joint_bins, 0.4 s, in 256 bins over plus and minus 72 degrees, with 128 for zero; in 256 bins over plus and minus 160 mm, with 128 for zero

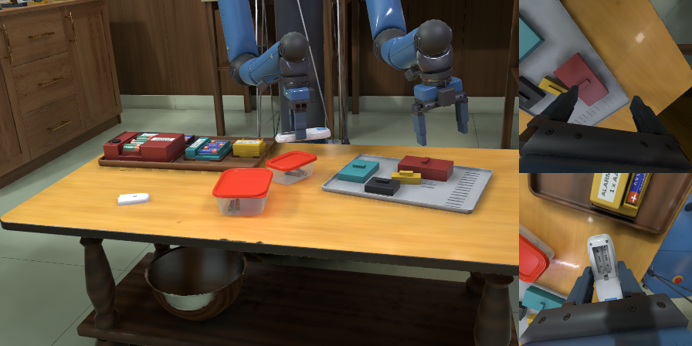R joints -28 8 107 -1 -113 -74, 432 -29 65, 4 1 -100, -98 -21 -4, 44. L joints 5 33 76 -9 -109 7, 611 299 99, -3 14 -99, -26 95 15, 94. Torso joints 327. Base. Camera 1871 -58 505, -93 -5 -36, -3 100 -6

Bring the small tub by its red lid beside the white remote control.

127 127 115 128 139 127 158 128 128 128 128 128 128 255 128 128 128 128
